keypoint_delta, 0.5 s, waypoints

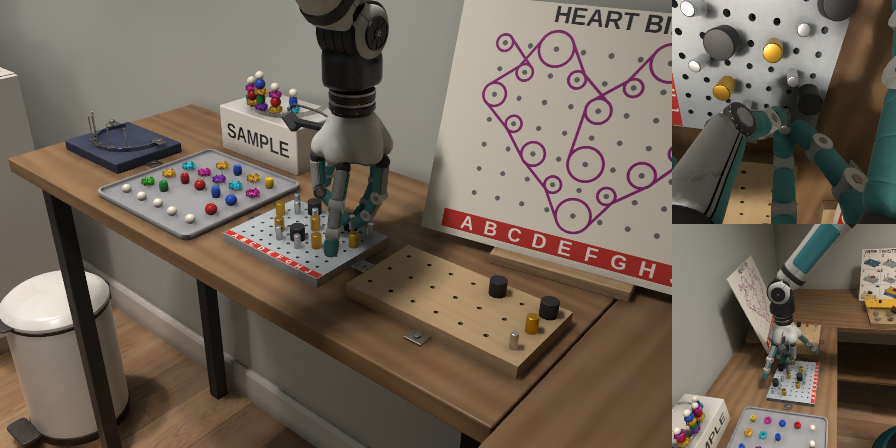R 19 431 834, 0 100 0, 100 0 5, 6, tips 0 -10 147, 102 -33 138, 7 9 146, -6 8 147, -103 -33 137. Base. Camera 1280, 0 47 88, 100 1 0

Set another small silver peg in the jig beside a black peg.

R500507500506499500494499500t500504498i500500500m498498499r503496498l500500500 B500500500
